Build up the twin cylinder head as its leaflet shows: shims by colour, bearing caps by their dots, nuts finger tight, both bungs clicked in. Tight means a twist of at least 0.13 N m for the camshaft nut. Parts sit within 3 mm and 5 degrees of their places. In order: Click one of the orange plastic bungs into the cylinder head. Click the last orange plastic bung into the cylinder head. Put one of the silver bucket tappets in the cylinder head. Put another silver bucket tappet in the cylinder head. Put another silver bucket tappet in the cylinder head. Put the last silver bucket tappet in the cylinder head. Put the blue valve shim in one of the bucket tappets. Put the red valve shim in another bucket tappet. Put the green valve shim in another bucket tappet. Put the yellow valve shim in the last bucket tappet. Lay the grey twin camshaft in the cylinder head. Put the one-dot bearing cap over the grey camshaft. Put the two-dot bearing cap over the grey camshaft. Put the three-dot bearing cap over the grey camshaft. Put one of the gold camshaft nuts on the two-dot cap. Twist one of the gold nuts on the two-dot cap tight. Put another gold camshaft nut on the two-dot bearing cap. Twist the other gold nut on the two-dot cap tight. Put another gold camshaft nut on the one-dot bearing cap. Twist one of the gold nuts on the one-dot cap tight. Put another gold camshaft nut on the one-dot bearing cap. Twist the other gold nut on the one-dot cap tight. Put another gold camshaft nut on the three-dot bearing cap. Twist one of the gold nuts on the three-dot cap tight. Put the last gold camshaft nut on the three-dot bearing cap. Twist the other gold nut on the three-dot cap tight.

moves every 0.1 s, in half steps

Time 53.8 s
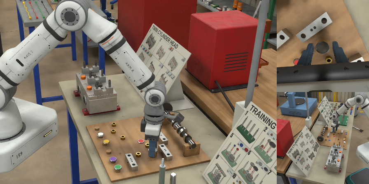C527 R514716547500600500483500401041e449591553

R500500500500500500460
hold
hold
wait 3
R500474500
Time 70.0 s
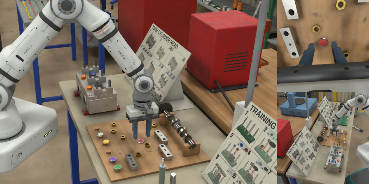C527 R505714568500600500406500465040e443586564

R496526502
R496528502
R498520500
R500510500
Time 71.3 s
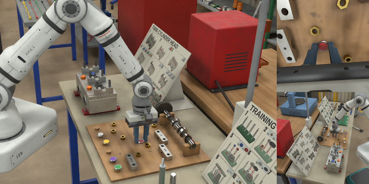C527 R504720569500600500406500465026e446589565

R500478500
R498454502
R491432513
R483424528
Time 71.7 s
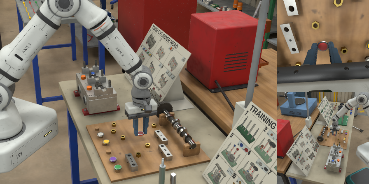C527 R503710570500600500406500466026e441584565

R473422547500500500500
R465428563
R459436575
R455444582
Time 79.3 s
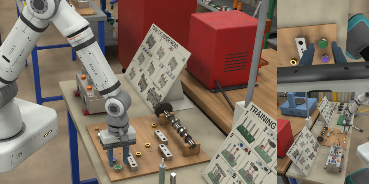C527 R484713525500600500406500465040e432579542

R499518506
R498520504
R498516500
R498510500
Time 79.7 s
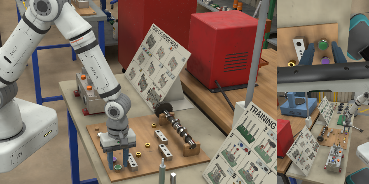C527 R484717526500600500406500465040e435581542

hold
hold
R500498500500500500461
hold
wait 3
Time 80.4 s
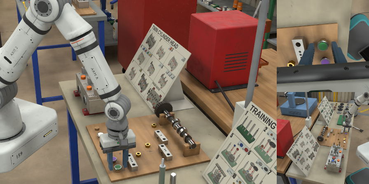C527 R484717526500600500406500465040e435581542

hold
R500500500
hold
hold
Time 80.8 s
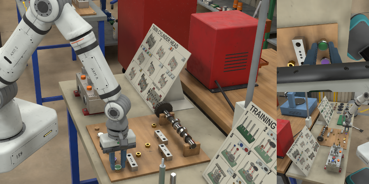C527 R484717526500600500406500465026e435581542

hold
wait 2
R500476500
R500452504
R493436529
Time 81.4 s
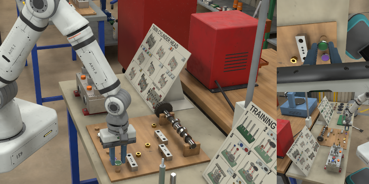C527 R484711526500600500406500465026e432579543

R487436558
R482442585
R479450597
R478456603
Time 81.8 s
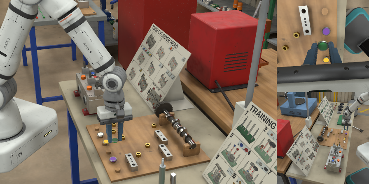C527 R480699544500600499406500465026e421572552

R477460608
R475464610
R477466610
R477468610
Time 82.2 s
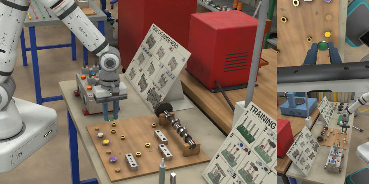C527 R475692566500600499406500465026e411568561

R475470610
R475470612
R477472611
R477474611
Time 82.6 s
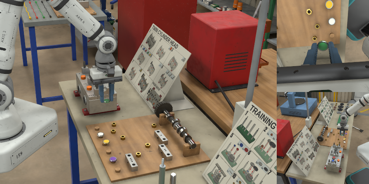C527 R470686589500600499406500465026e405566567

R477476611
R475478614
R475482614
R477484613
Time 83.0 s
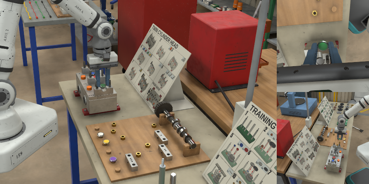C527 R466681613500600499406500465026e403566573

R477486613
R477490615
R477498613
R480520599
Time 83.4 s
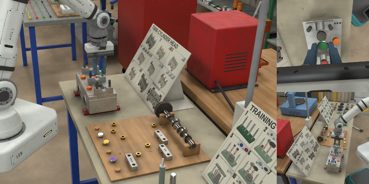C527 R461680636500600499406500465026e404568582

R485540576
R491552543
R498552516
R500534500
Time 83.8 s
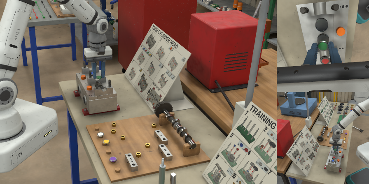C527 R459690644500600500406500465026e409572591

hold
hold
hold
R500516500
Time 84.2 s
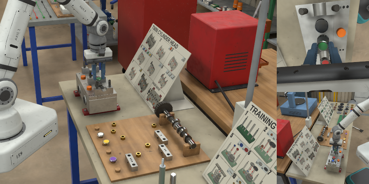C527 R459690643500600500406500465026e409573592

R500530500
R500532500
R500522500
R498510500
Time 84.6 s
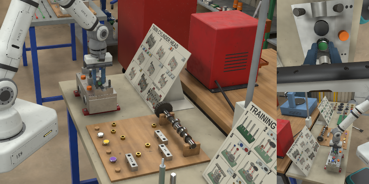C527 R459696643500600500406500465026e412575594

hold
R500500500
hold
R500500500500500500511
hold
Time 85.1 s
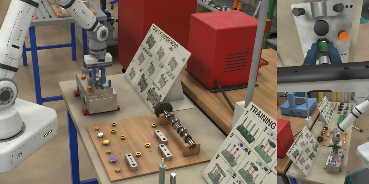C527 R459696643500600500406500465030e412575594

hold
hold
hold
hold
R500478500
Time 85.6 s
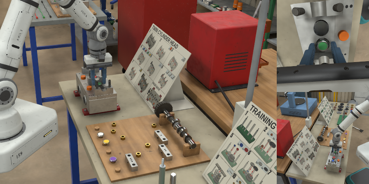C527 R459696643500600500406500465037e412575594

R500456500
R502438496500498500500
R502438486500494500503
R509448455500482500500
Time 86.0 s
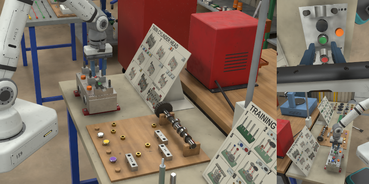C527 R460684641500600500407500462037e407571589

R513462422500470500500
R516478401500460500500
R516494397500456500500
R516508395498454500500
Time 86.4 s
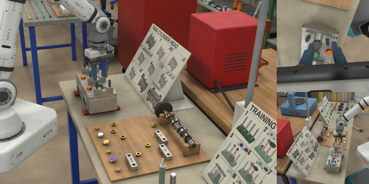C527 R463680621500600501422501438040e403567578

R518516395498450500500
R518522395498448500500
R516526397498448498500
R516532397498448498500
